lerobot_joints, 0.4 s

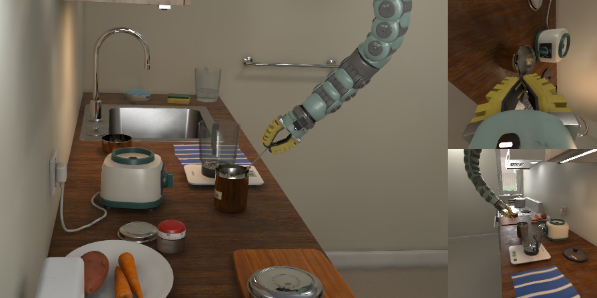R joints 89 -11 3 18 99 -8 -28, 311 -136 1094, 39 -59 -70, 40 -58 71, 0. Torso joints 1095. Camera 1712 709 1563, -78 -55 -29, -59 81 6
{"j1.pos": 89.4, "j2.pos": -10.7, "j3.pos": 3.2, "j4.pos": 17.7, "j5.pos": 99.0, "j6.pos": -8.3, "j7.pos": -28.4, "grip.pos": 0, "t1.pos": 1094.8}

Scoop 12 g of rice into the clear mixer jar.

{"j1.pos": 90.3, "j2.pos": -10.7, "j3.pos": 0.2, "j4.pos": 20.2, "j5.pos": 49.7, "j6.pos": -8.4, "j7.pos": 14.4, "grip.pos": 0, "t1.pos": 1094.9}
